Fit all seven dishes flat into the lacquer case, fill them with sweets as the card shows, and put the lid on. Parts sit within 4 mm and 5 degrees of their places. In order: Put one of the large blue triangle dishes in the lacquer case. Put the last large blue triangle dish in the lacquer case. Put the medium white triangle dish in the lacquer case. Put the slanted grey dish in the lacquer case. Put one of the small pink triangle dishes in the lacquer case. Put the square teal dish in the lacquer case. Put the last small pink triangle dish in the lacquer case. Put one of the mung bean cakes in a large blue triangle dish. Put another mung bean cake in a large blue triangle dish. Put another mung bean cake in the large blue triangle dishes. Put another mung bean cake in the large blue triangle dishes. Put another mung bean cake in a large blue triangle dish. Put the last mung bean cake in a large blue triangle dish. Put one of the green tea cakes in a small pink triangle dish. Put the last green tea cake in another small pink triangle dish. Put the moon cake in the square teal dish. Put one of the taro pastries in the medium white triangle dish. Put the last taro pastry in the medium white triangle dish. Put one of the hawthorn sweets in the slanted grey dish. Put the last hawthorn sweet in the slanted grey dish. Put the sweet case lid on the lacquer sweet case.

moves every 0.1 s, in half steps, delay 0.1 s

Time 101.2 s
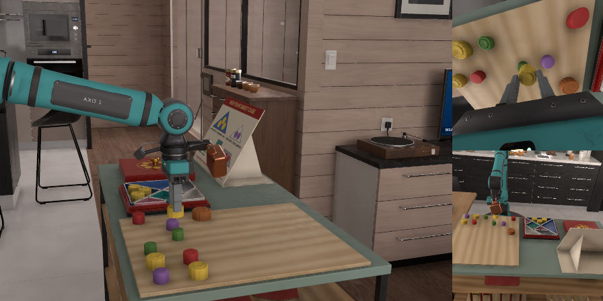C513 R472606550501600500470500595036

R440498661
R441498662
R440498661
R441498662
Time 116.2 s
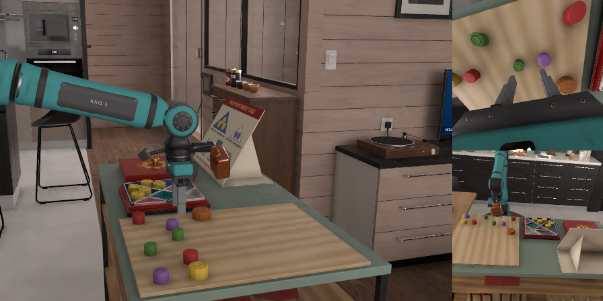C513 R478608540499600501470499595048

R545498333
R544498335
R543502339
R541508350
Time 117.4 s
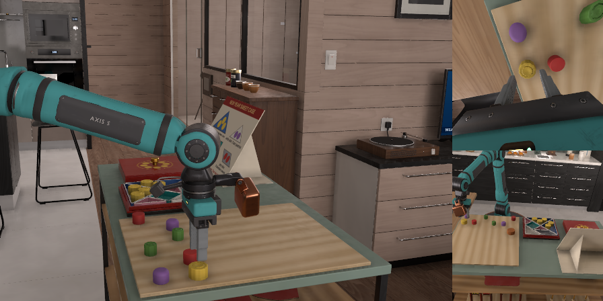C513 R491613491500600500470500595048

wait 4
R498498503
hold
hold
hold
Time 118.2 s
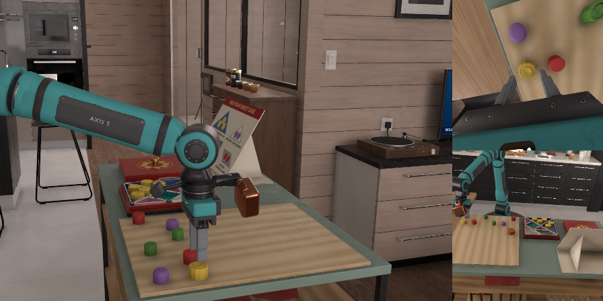C513 R491613491500600500470500595048

hold
R499506502
R499516502
R499528502
R497534500
R497530500
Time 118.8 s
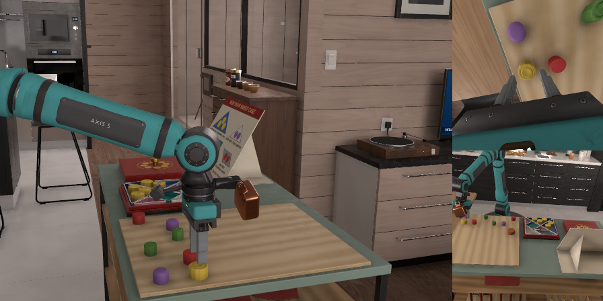C513 R491616491500600500470500595048

R497522500500500500497
R497514500
R497510500500500500497
R500506500
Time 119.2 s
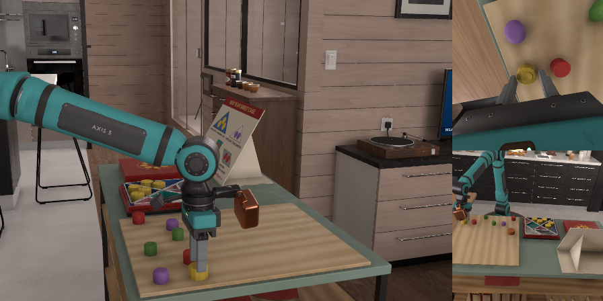C513 R491620491500600500470500595042

R500502500500500500497
hold
R497500500500500500497
hold
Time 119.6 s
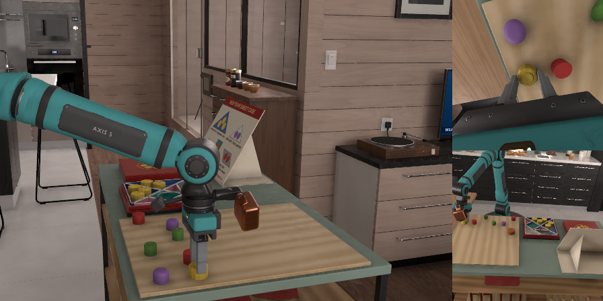C513 R491621491499600500470500595039

hold
R497500500500500500497
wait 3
R500498500500500500497
hold
hold
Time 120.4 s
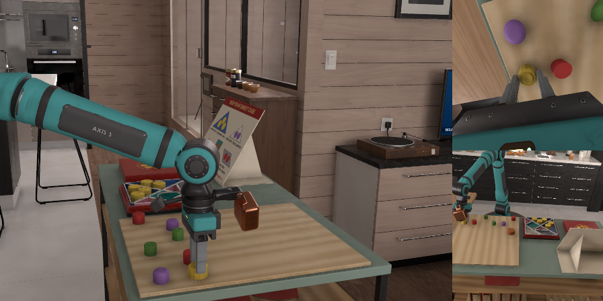C513 R491621491499600500470500595036

R497500500
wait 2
R497486500
R498468503
R496440517
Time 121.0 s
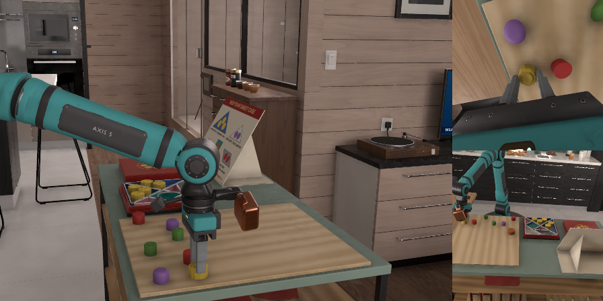C513 R491619491499600500470500595036

R489420539
R480422579
R471438617
R466464645
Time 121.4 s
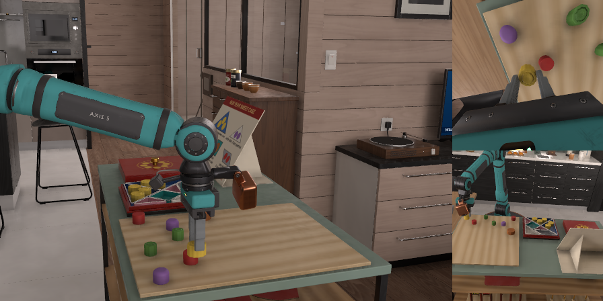C513 R489608501500600500470500595036

R465482657
R463492663
R463496663501500498500
R462496664
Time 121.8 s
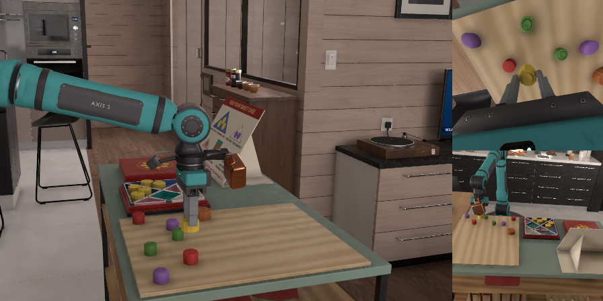C513 R484606527500600499470500595036

R460498663
R460498663
R462500664
R463498663
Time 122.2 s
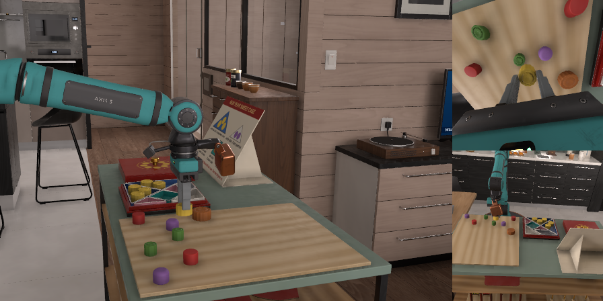C513 R478606553500600499470501595036

R463498663
R461498661
R461498661
R463498663
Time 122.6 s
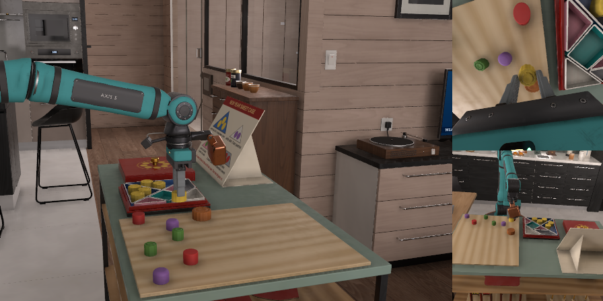C513 R473606575500600499470501595036

R463498663
R463498663
R461500661
R461498661
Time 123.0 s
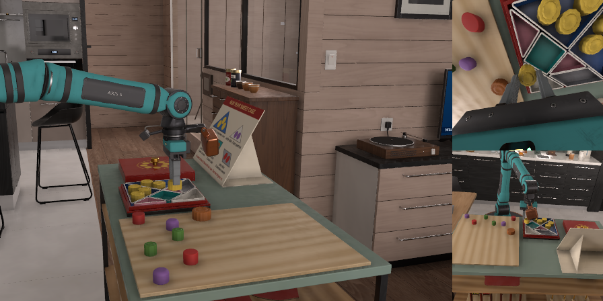C513 R466606605500600499470501595036

R461498661
R465502657
R466506645
R471510620
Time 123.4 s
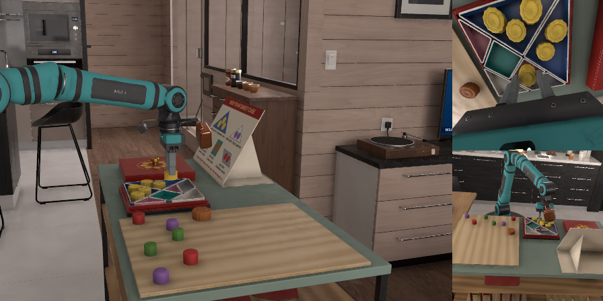C513 R461606630500600499470501595036

R477512591
R485512558
R491512533
R495508514
